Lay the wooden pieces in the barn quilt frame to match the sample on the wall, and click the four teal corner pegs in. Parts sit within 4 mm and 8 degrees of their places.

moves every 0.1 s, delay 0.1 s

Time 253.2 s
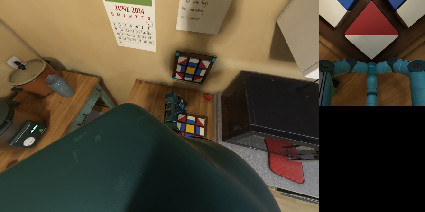C563 R538707336500600501400500497016t500483636i514508636m486508636e515640271 E554562

Rt500514490i480489484m520489483
Ri479489483m521489482
Ri479489483m521489482
Rt500511492i484491488m517491487
R500504500t500504498i494497497m506497497
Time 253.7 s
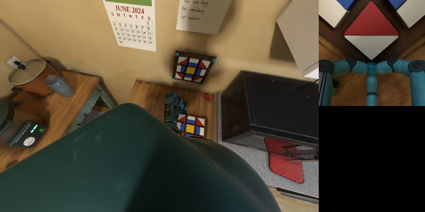C563 R538707336500600501400500497016t500483636i514508636m486508636e515640271 E554562

R500501500500500500500t500499500i500500501m500500501
R500501500t500498500i501501500m499501500
R500499500t500497500i502501500m498501500
R498493500t500497500i503502500m497502500
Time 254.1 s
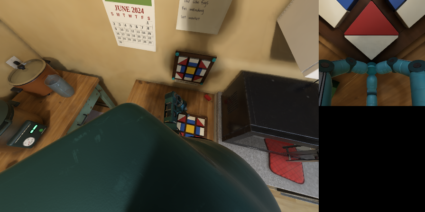C563 R538707335500600501400500497018t500482636i515508636m486508637e515640269 E554562

R495487499500498500500t500495500i505503500m494503500
R483485498500494500500t500494500i506504500m494504500
R470486497500490500500
R456489496500485500500
